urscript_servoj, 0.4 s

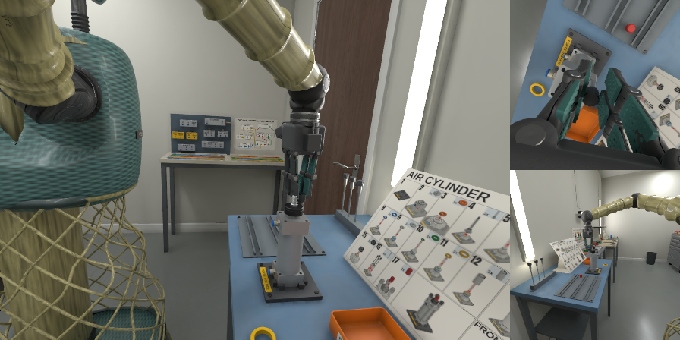R joints 133 59 40 115 105 72 -57, 657 -364 218, 1 0 -100, 98 19 1, 20. Torso joints 712. Base. Camera 471 -862 376, 16 96 -22, 99 -15 6
servoj([2.3252, 1.0299, 0.7067, 1.9987, 1.8269, 1.2608, -0.9928])
rq_move(210)
set_torso([0.712])
set_base([0.000, 0.000, 0.0000])

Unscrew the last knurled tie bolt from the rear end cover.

servoj([2.3124, 1.0510, 0.7313, 2.0075, 1.8195, 1.2880, -1.4136])
rq_move(187)
set_base([0.000, 0.000, 0.0002])
